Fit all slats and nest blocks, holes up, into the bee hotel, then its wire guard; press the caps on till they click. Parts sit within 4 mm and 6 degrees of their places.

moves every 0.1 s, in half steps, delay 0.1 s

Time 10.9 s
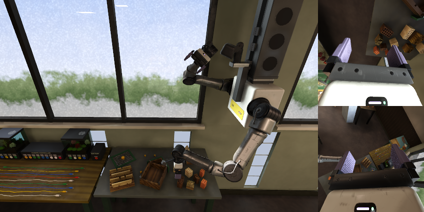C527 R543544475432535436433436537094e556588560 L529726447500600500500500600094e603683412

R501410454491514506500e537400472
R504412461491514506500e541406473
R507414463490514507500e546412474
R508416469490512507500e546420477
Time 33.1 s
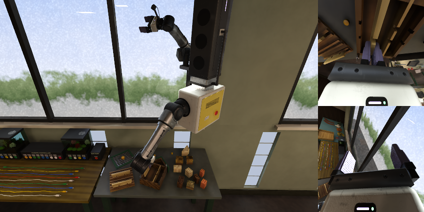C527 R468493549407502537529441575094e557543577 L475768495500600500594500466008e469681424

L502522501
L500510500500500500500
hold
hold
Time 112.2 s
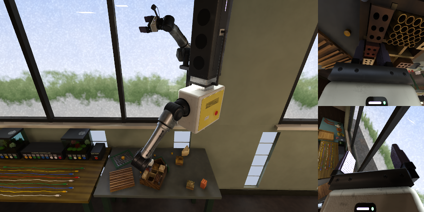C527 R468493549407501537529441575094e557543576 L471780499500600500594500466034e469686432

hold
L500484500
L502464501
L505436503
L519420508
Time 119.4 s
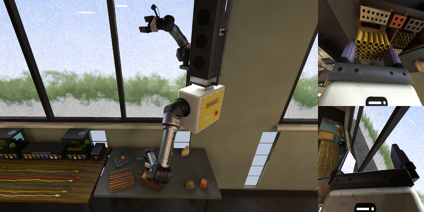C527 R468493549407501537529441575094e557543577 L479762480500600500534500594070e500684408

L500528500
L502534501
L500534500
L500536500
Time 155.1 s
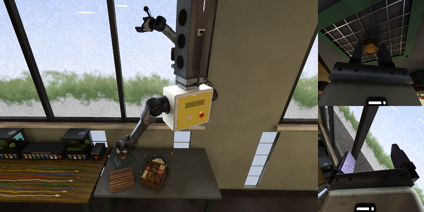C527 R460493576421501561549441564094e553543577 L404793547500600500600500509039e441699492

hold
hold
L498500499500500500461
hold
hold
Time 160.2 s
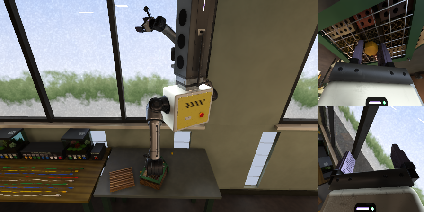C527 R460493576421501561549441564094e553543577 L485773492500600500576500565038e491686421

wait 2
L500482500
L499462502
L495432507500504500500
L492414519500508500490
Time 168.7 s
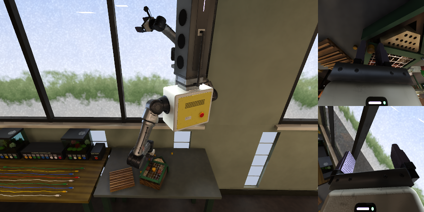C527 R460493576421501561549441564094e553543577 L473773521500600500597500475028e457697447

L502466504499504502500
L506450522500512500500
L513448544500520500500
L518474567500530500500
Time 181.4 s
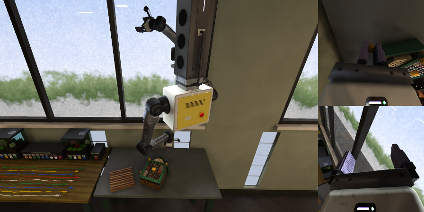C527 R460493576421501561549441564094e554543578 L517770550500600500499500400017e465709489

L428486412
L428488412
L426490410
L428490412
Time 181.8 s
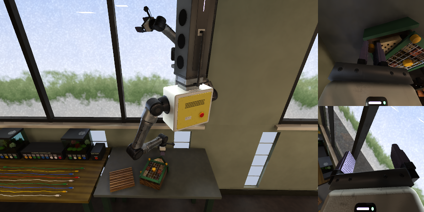C527 R460493576421501561549441564094e554543578 L500766529500600500499500400017e446699467

L427488413
L428488414
L428490414
L428490412
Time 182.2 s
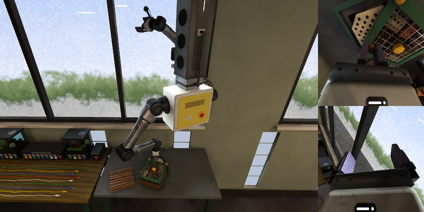C527 R460493576421501561549441564094e554543578 L487764513500600500499500400017e435689456

L428492412
L428494412
L430496413
L431500414
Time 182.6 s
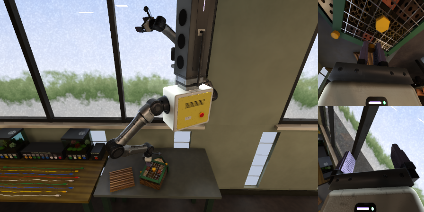C527 R460493576421501561549441564094e554543578 L472762494500600500499500400017e423672446

L439510424
L448520436
L470526463
L489526485
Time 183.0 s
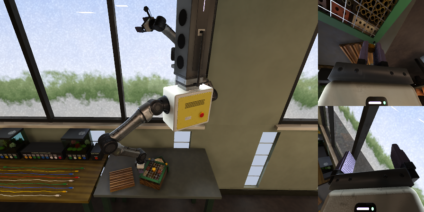C527 R460493576421501561549441564094e554543578 L459764478500600500499500400017e417658441

L500518500
hold
hold
hold
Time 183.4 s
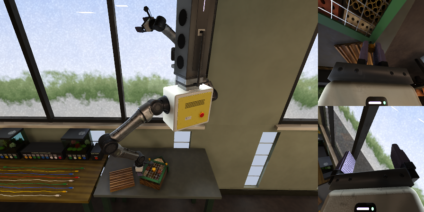C527 R460493576421501561549441564094e554543577 L457768476500600500499500400017e418659441

L500508500
L497516500
L500520500
L500518500
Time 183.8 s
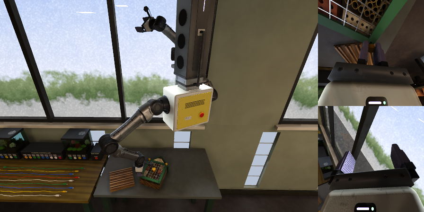C527 R460493576421501561549441564094e553543577 L457769476500600500499500400017e418660441

L502518501
L500518500
L500520500
L500524500
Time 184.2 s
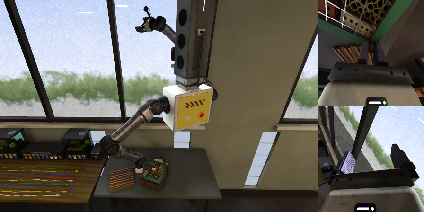C527 R460493576421501561549441564094e553543577 L457772476500600500499500400017e420663441

L500522500
hold
hold
L500508500
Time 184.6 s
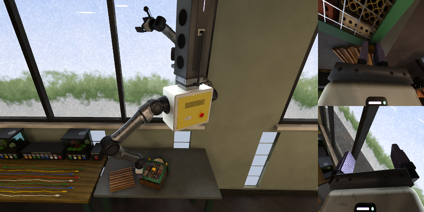C527 R460493576421501561549441564094e554543578 L457773476500600500498500400017e420663442

L500498500
L500496500
hold
hold
hold
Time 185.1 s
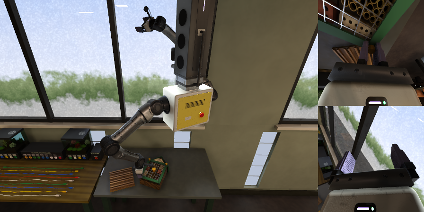C527 R460493576421501561549441564094e553543577 L457773476500600500499500400017e420663441

L500496500500498500511
hold
L500496500500500500500
hold
hold
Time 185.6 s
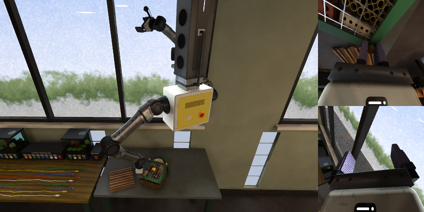C527 R460493576421501561549441564094e553543577 L457773476500600500499500400024e420663441

hold
hold
hold
L500484500
L499464504
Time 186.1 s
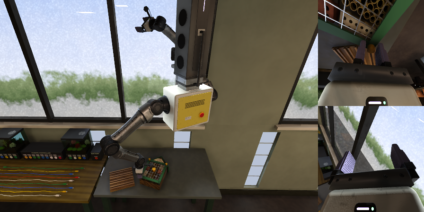C527 R460493576421501561549441564094e553543577 L457773476500600500499500400028e420663441

L496446527499506494500
L496444551497514488500
L491482575496520482500
L492530587497522480500
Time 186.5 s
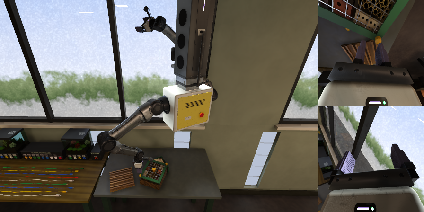C527 R460493576421501561549441564094e554543577 L456762483505600498492499400028e415657444

L494564591498522479500
L493574581498520482500
L493578559499516487500
L496576539500510490500
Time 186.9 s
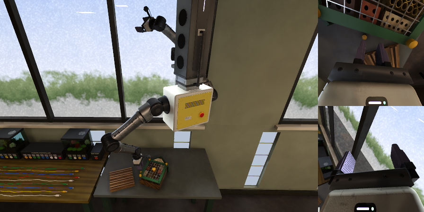C527 R460493576421501561549441564094e553543577 L454775501519598495477499403028e416668455

L498558516
L499538504
L498518499
L500506500
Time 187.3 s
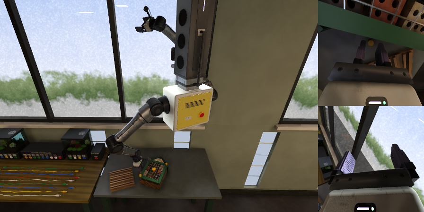C527 R460493576421501561549441564094e553543577 L454787504522597494474500403028e420677462

hold
hold
L500516500
L500530500
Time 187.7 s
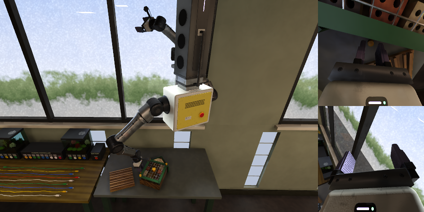C527 R460493576421501561549441564094e553543577 L454787504522597494474500403028e420678462

L500534500
L500528500
L498516499
hold
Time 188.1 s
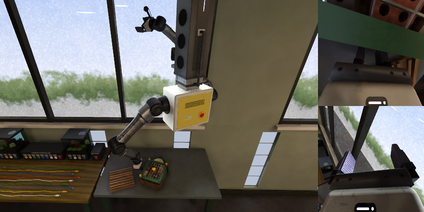C527 R460493576421501561549441564094e554543577 L454793504522597494475500403028e423681464

L498500499
L500500500500502500472
hold
L500500500500500500500
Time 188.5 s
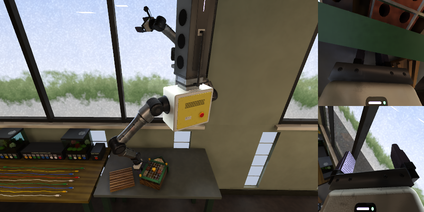C527 R460493576421501561549441564094e553543577 L454794504522597494474500404028e423682464

hold
hold
hold
L500498500
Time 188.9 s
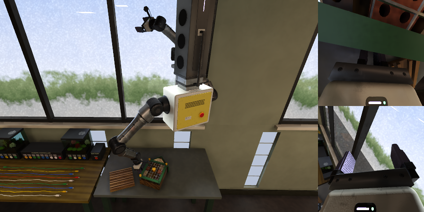C527 R460493576421501561549441564094e553543577 L454794504522597494474500403017e423682464

L500484500
L500464500
L501434498
L506410495
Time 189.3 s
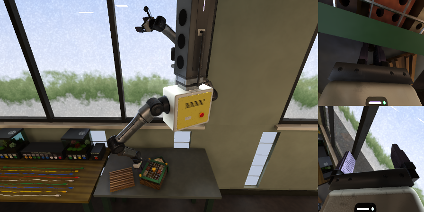C527 R460493576421501561549441564094e553543577 L454788504522597494474500403017e422680463

L516400482
L530404468
L550418450
L563436439
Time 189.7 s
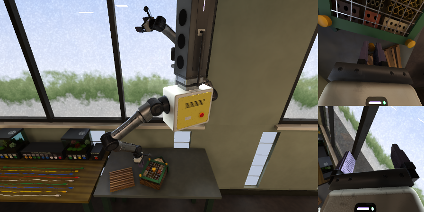C527 R460493576421501561549441564094e554543578 L460766498521598494474500403017e414665454

L573458429
L577474423
L580486419e527506455
L580494419
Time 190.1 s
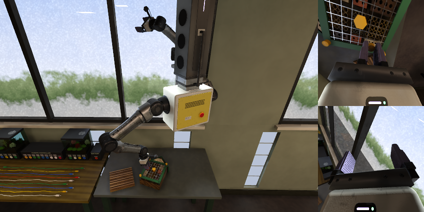C527 R460493576421501561549441564094e554543578 L474760485521598494474500403017e415662448

L580502419
L576506424
L569518431
L554526445
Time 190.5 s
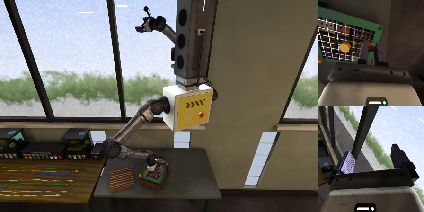C527 R460493576421501561549441564094e553543577 L490761468522597494474500403017e423665439

L530530468
L511528488
hold
L499506502
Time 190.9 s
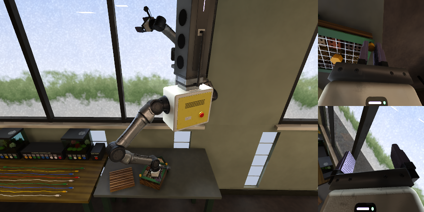C527 R460493576421501561549441564094e553543577 L496767463522597494474500403017e429670436

hold
hold
L500508500
L498516499
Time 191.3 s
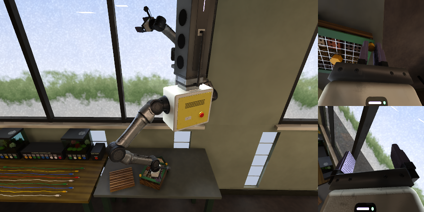C527 R460493576421501561549441564094e553543577 L496767463522597494474500403017e430670436

L498518499
L500518500
L500518500
L500518500
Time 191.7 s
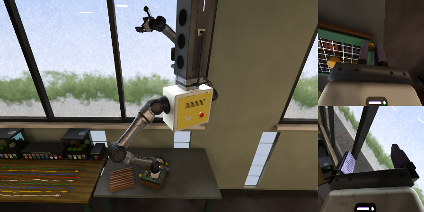C527 R460493576421501561549441564094e553543577 L496771463522597494474500403017e431672436

L499522502
L499526502
L499522502
hold
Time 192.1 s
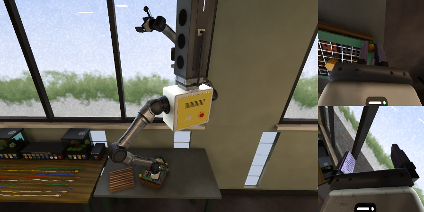C527 R460493576421501561549441564094e553543577 L496772463522597494474500403017e432673437

hold
L500508500
L500498500
L500496500
hold
